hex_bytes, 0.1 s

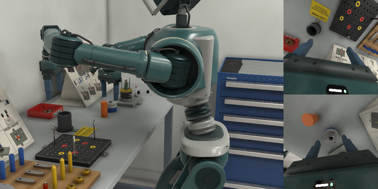R -143 498 1674, 0 100 1, -72 0 70, 70. L -317 383 1343, 0 100 0, -10 0 -99, 110. Base. Camera 570, 0 28 96, 100 -1 0

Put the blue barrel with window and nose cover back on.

7FA7FF87C8008008005C1800800800800800800000800800800
